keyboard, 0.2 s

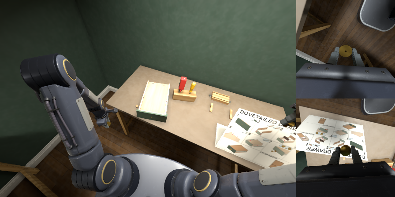R 592 422 209, 0 100 0, -98 0 18, 30. L -285 705 344, 0 100 0, 7 0 -100, 36. Base. Camera 1582, 0 78 63, 100 0 0

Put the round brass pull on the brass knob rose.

R> a1 r1 s1 x30 L> a1 s1 x35 B -44 44 -3.7
